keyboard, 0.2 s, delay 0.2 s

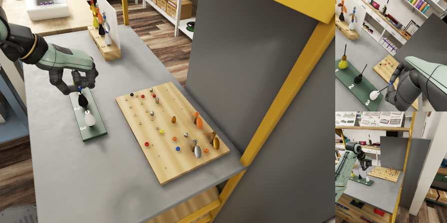R -223 398 459, 1 100 1, 80 -1 60, 0, tips 22 42 129, 25 68 131, 8 54 76, -13 52 67. Base. Camera 570, 4 72 70, 100 -6 0

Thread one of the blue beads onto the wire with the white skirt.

> f10
